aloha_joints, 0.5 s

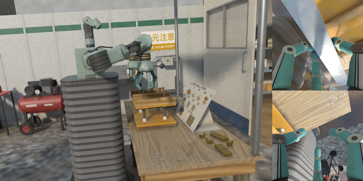R joints 99 82 -84 121 -127 128 -40, 351 -424 313, 1 0 -100, -82 -57 0, 60, tips 0 -38 146, 32 19 147, -33 19 146. L joints 87 11 -75 127 -131 130 71, 317 -1 289, 0 0 -100, 100 3 0, 27, tips 0 42 147, 12 -8 142, -3 -8 144. Torso joints 432. Base. Camera 196 -1529 537, 8 97 -21, 99 -10 -7
[1.520, 0.188, -1.310, 2.210, -2.280, 2.264, 1.243, 0.19, 0.000, 0.042, 0.147, 0.012, -0.008, 0.142, -0.003, -0.008, 0.144, 1.735, 1.430, -1.465, 2.116, -2.213, 2.230, -0.696, 0.42, 0.000, -0.038, 0.146, 0.032, 0.019, 0.147, -0.033, 0.019, 0.146, 0.432, 0.000, 0.000, 0.000]

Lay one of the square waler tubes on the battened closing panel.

[1.439, 0.191, -1.398, 2.228, -2.371, 2.219, 1.299, 0.09, 0.000, 0.011, 0.136, 0.012, 0.008, 0.137, -0.003, 0.014, 0.136, 1.735, 1.430, -1.465, 2.116, -2.213, 2.231, -0.695, 0.42, 0.000, -0.038, 0.147, 0.033, 0.019, 0.147, -0.033, 0.019, 0.146, 0.432, 0.000, 0.000, 0.000]
